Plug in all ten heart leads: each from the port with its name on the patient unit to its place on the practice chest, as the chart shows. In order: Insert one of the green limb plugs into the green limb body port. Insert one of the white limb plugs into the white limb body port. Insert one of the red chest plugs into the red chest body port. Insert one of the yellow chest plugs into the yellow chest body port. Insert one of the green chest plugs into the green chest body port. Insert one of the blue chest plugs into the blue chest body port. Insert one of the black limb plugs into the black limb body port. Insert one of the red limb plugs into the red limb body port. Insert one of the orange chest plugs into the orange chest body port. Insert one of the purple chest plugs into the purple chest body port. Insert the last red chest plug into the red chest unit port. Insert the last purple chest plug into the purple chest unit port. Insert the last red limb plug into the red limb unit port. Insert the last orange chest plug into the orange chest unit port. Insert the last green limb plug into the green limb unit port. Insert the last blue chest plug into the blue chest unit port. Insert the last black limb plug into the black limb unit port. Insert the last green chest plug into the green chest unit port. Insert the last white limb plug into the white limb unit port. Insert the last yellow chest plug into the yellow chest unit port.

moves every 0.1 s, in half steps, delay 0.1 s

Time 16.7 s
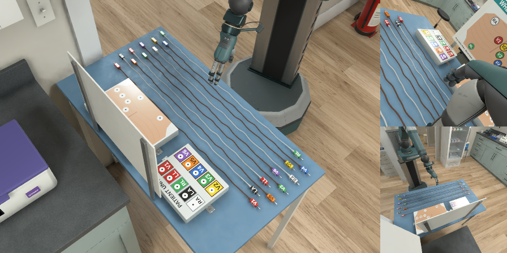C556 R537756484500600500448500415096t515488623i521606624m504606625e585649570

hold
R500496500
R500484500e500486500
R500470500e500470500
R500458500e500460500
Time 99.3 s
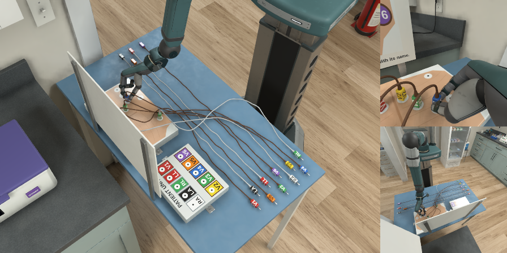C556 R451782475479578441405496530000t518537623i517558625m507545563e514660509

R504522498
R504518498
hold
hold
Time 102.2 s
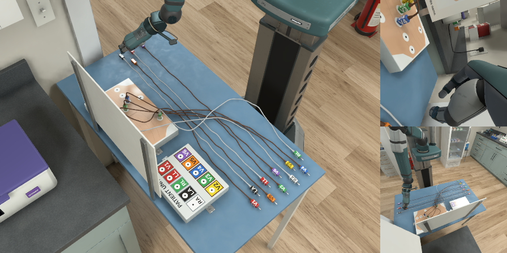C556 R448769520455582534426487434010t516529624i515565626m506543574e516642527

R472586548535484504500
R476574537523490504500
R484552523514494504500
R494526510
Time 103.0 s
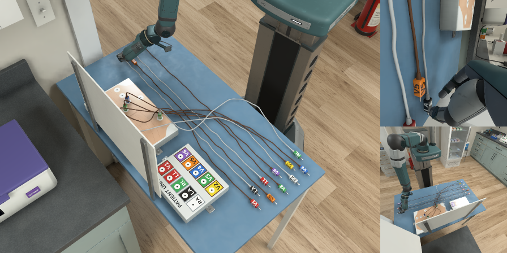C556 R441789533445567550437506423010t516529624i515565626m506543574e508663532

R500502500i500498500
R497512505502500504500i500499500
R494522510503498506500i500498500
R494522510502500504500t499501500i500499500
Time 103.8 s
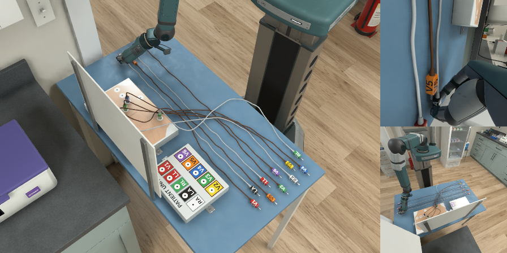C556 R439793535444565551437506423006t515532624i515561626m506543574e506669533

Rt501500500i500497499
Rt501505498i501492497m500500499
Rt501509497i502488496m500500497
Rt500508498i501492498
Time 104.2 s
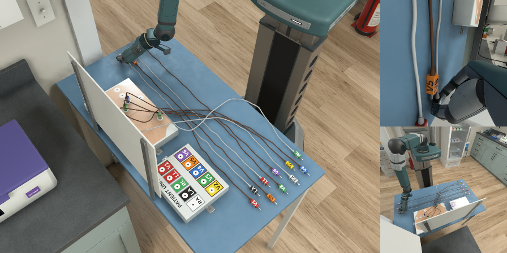C556 R439793535443565551437506423003t515533624i516558625m506543574e506669533

Rm500500497
Rt501507498i501494498m500500497
Rm500500497
Rm500500497
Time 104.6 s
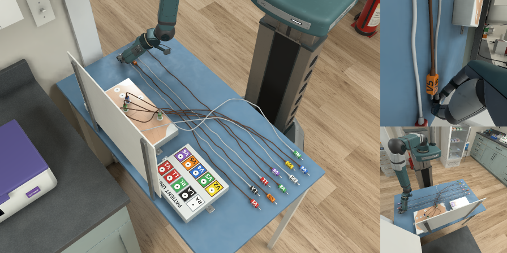C556 R439793535443565551437506423002t515533624i516557625m506543570e506669533

hold
R500496500m500500497
R502478497497502501500
R504454493493504500500
R506426482482510499500m500500497
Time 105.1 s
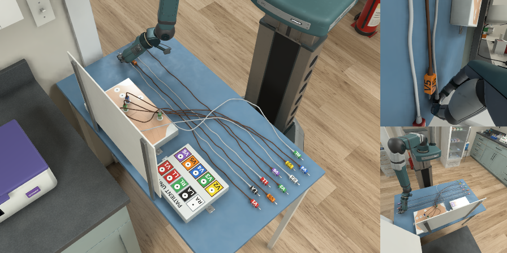C556 R439790534444565551436505423002t515533624i516557625m506543566e507664533

R502410469472514497500t501508498i501493498
R495420446456520495500m500501498
R487438423444526492500t501510497i501491497
R486454413438528491500t502512496i502489496m500501499
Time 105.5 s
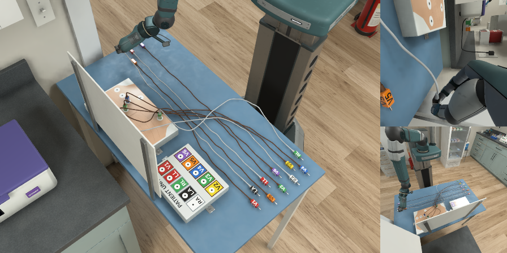C556 R440775527450576541428490431002t515534624i516557625m506544563e511651530

R487462409439528489500t502513496i502487495
R490470406439528489500t502515495i502485494
R494474404440528488500t503516494i503484493
R498476401439528485500i503484494
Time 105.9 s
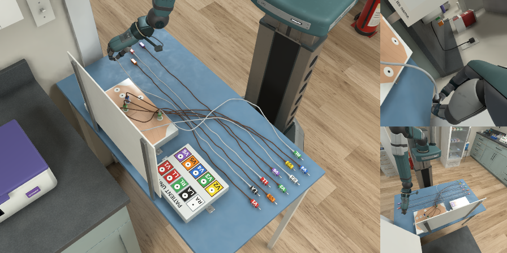C556 R437767507462592511415470458002t515534624i516557625m506545563e515645523

R500478402439528485500
R499482407440528483500
R496490409439530481500
R484504416441530482500
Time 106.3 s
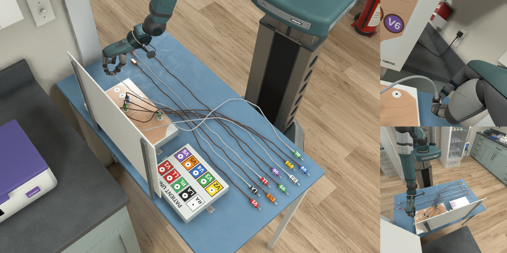C556 R437762484472593475405469492001t515535623i517557625m506545563e517644516

R473520428444530481500
R458546450455528482500
R452568472465524489500
R468566491481514493500
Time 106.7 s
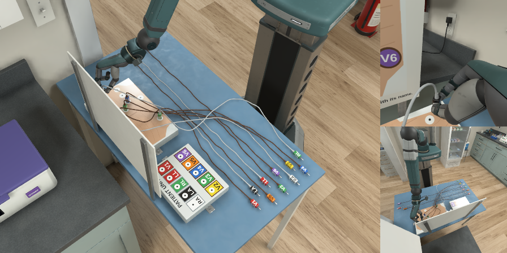C556 R430768467476579444404488525001t515535623i517557625m506545563e514660509

R488550500494506499500
R500526504
Rt502510497i501489496
R498500503t502506499i500494498
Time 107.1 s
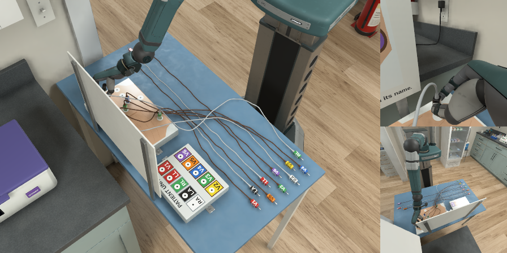C556 R428777466475576440405492530001t515535623i517557625m506545563e512667508

hold
Rt502507498
hold
R500502500
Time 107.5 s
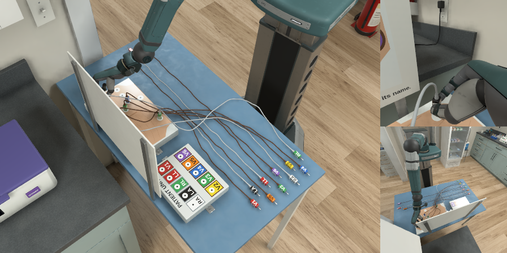C556 R427777466475576440405492530003t516533624i516557625m506545563e512667508

R500506500
R499510502
R500512500t501508498i501493498
R500512500t502511497i502490497
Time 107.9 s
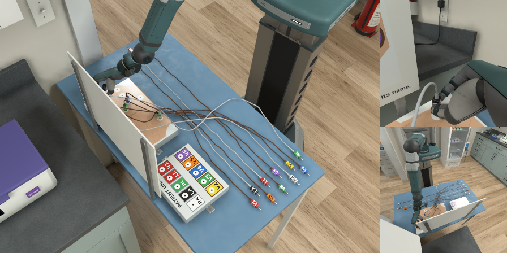C556 R427779466474576440405491530002t516534624i516557625m506545563e512669508

R500510500t502517494i503484494m500500501
R502510501i503483493
R503512499t502520493i503480492
R503514499t503523491i504476489
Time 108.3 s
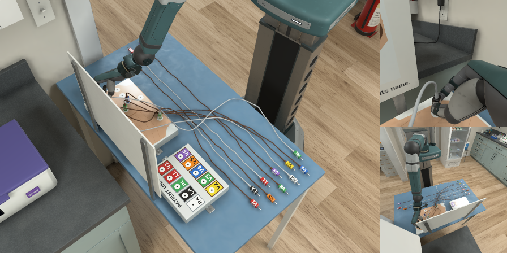C556 R427780466474576440405491530001t516535624i517557625m507545563e512670508

R503518499t503527489i505473487m500500499
R503516499t504530486i506470484
R503518499t504533483i507466481
R503522499t504536481i508463478
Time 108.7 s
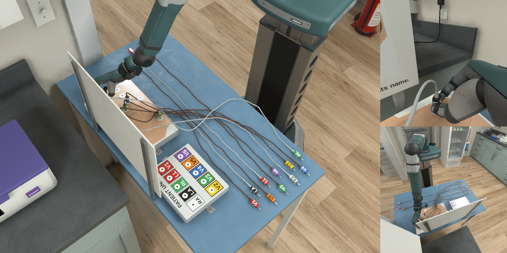C556 R428782466474576440405491530000t517536623i516557625m507545563e511672508

R503522499
R503522499501500498500i508463477
hold
hold
